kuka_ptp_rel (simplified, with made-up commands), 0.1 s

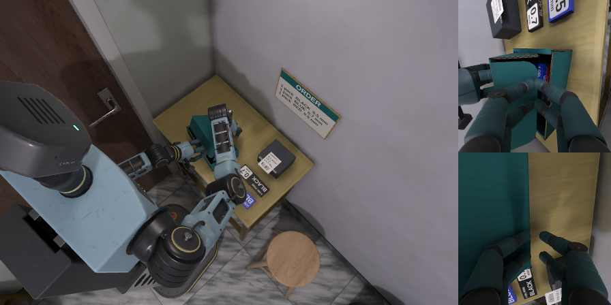R joints 44 -3 -61 54 25 -78 68, 529 -6 100, 20 -7 -98, 93 -31 22, 12, tips 19 -13 131, 19 15 131, -19 15 131, -19 -14 130. L joints -29 -7 -22 110 -15 -36 -1, 400 39 112, 71 -24 -67, -63 21 -74, 0, tips 19 5 131, 19 -6 130, -19 -6 130, -19 5 130. Torso joints 856. Base. Camera 116 -340 1161, 30 25 -92, 63 -78 0

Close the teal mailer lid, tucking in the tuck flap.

R: GRIP(22.1)
L: PTP_REL {A1 0.09, A2 -0.07, A3 0.01, A4 -0.19, A5 -0.06, A6 0.08, A7 0.02}
L: SET_thumb({thumb_x 0.0, thumb_y 0.9, thumb_z 0.0})
L: SET_index({index_x 0.0, index_y -1.4, index_z 0.5})
L: SET_middle({middle_x 0.0, middle_y -1.4, middle_z 0.4})
L: SET_ring({ring_x 0.0, ring_y 1.4, ring_z 0.4})
